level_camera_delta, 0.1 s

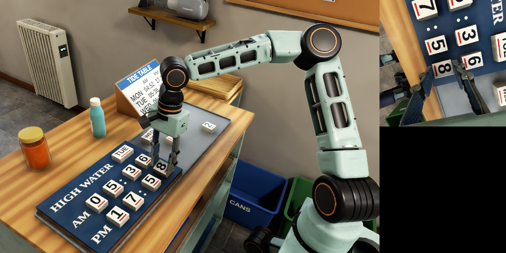R -29 561 585, -6 99 -8, -85 -1 52, 45. Base. Camera 638, 5 58 81, 100 -9 0

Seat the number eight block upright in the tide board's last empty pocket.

R501488502493500504494 B500500500
